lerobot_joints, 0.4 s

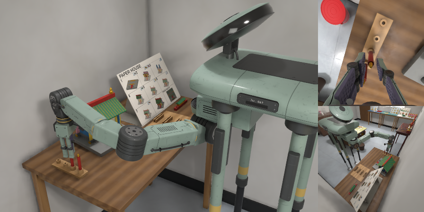R joints -78 101 82 86 79 99 146, 687 314 103, 0 -1 -100, 41 -91 0, 24. Torso joints 578. Base. Camera -272 1043 893, 51 -73 -45, -82 -57 -1
{"j1.pos": -78.3, "j2.pos": 100.7, "j3.pos": 81.9, "j4.pos": 86.1, "j5.pos": 79.4, "j6.pos": 98.7, "j7.pos": 146.5, "grip.pos": 20, "t1.pos": 578.0, "forward.pos": 0.0, "left.pos": 0.0, "turn_left.pos": 0.0}

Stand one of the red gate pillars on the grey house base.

{"j1.pos": -78.7, "j2.pos": 98.9, "j3.pos": 83.5, "j4.pos": 87.4, "j5.pos": 81.0, "j6.pos": 96.9, "j7.pos": 146.0, "grip.pos": 20, "t1.pos": 578.1, "forward.pos": -0.1, "left.pos": 0.0, "turn_left.pos": 0.0}
